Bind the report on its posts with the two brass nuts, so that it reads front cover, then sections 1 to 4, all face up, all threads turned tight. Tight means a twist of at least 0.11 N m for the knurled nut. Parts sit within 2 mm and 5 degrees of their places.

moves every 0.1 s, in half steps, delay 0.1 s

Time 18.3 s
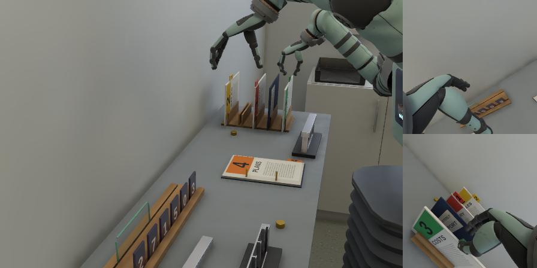C521 R579597652500600500404500529022t513522604i518557605m503557605e653599624 L522559510500600500600500497080t513510603i518411604m503410605e563517436

R501500497t500501500i500498500m500498500
R502526499t500503500i500496500m500496500
R500550500i500496500
R500546500t500503500i500496500m500496500
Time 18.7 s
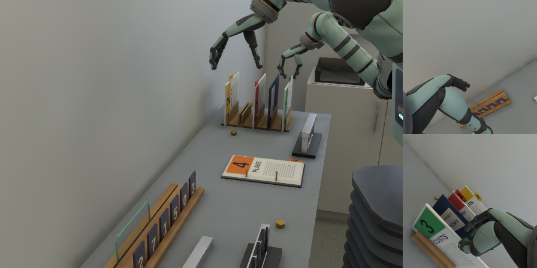C521 R578603652500600500404500529017t513524604i518554605m503554605e653603622 L522559510500600500600500497080t513510603i518411604m503410605e563517436

R502532499t500503500i500496500m500496500e493534483
R503516497t499503500i500496500m500496500
R503504497t499503500i500495500m500496500
Rt500503500i500495500m500496500
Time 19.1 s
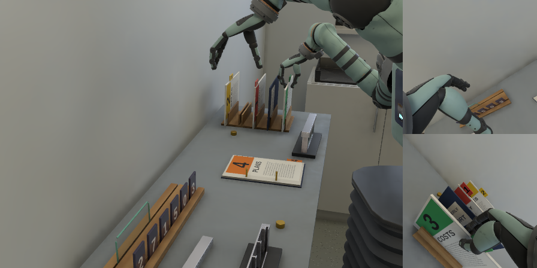C521 R578609652500600500404500529009t513527604i518549605m503549605e653608619 L522559510500600500600500497080t513510603i518411604m503410605e563517436

Rt500503500i500495500m500496500
Rt500503500i500495500m500496500
R501498497t500503500i500496500m500495500
Rt501506498i500495498m500498499
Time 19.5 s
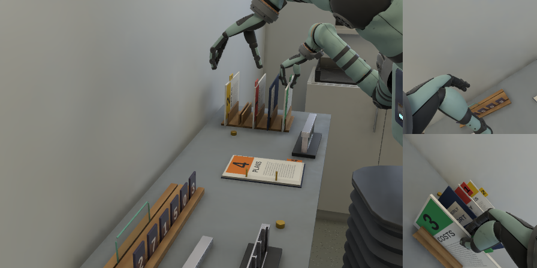C521 R578609652500600500404500529003t513529604i518544606m503544605e653608619 L522559510500600500600500497080t513510603i518411604m503410605e563517436

Rt503522490i499485492m500494496
R502496499t505535479i498477485m501490493
Rt506537476i498475483m501488492
Ri499474484
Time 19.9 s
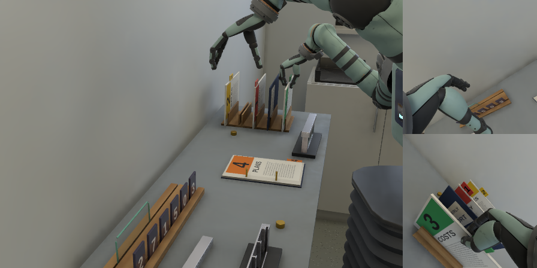C521 R578609652500600500404500529000t513532603i517543605m505544604e652608619 L522559510500600500600500497080t513510603i518411604m503410605e563517436

Rm499488493
R503494497
R502494495
hold
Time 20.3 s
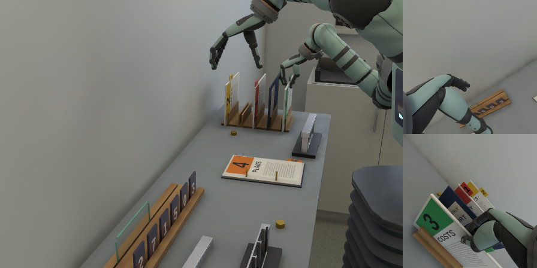C521 R578609652500600500404500529000t513532603i518543605m503544604e653608619 L522559510500600500600500497080t513510603i518411604m503410605e563517436

hold
hold
R504484498
R504470498
R503450497498500501500
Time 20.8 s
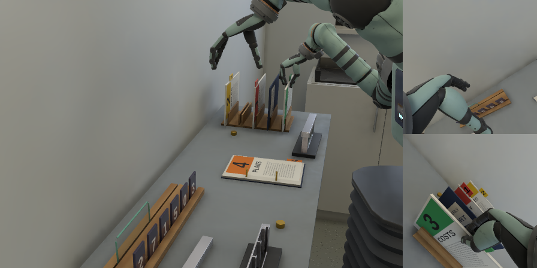C521 R578607652500600500404500529000t513532603i518543605m503544604e653605620 L522559510500600500600500497080t513510603i518411604m503410605e563517436

R500432494
R489416479490510496500e493422535
R475412456477520492500
R460440434466526490500
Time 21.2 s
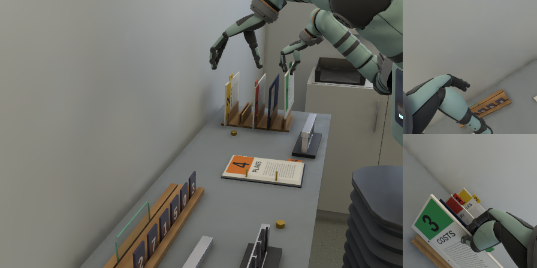C521 R576592649502600494406504534000t513533603i518543605m503544604e652588628 L522559510500600500600500497080t513510603i518411604m503410605e563517436

R451472419459530489500
R449496413456530488500
R449510413456532488500
R452520412457532490500t505535478i497473483
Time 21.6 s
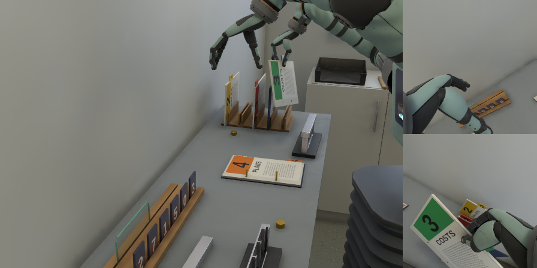C521 R565587630506593463417525549000t513533603i518543605m503544604e648572631 L522559510500600500600500497080t513510603i518411604m503410605e563517436

R455524413457532490500
R460526415456532488500e469478504
R465528417457530485500e467482503
R469528420456530484500e470476502
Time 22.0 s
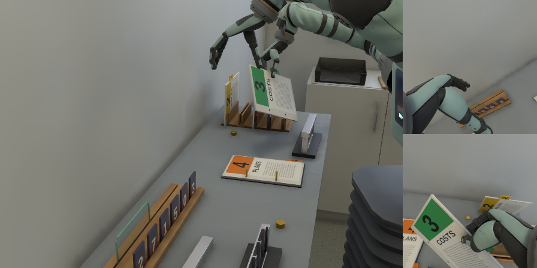C521 R555593610502575434434551555000t513533603i518543605m503544604e641566632 L522559510500600500600500497080t513510603i518411604m503410605e563517436

R473530420458530483500e472476501
R478530422458530483500
R486528426457528481500
R494530429458528478500
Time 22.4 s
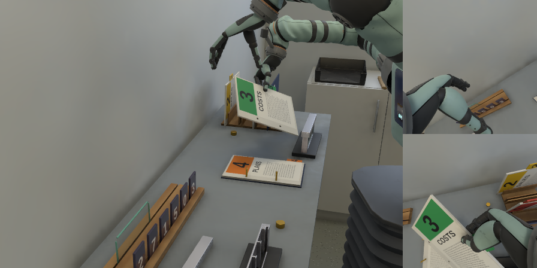C521 R548600592494551414456576548000t513533603i518543605m503544604e635560632 L522559510500600500600500497080t513510603i518411604m503410605e563517436

R499532431460526476500
R507536434459526474500
R513542438459526474500e483504501
R520556444461522473500e490550506
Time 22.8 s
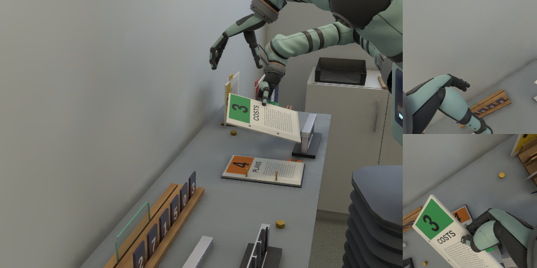C521 R548607577483524404481594527000t513533603i518543605m503544604e630558632 L522559510500600500600500497080t513510603i518411604m503410605e563517436

R524568449462520472500e498588510
R519568462472512479500e499588503
R510560478485506489500e497568499
R506546489e497546497
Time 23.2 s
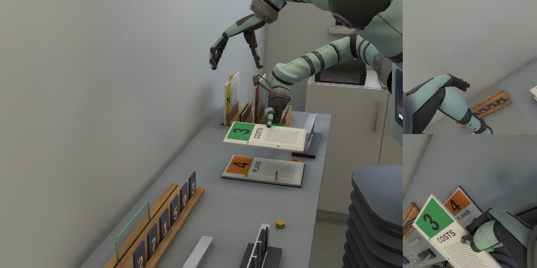C521 R551622568474504404501600504000t513533603i518543605m503544604e630574633 L522559510500600500600500497080t513510603i518411604m503410605e563517436

R504530494e497530497
R503514497
R502502499500500500500
R502496499
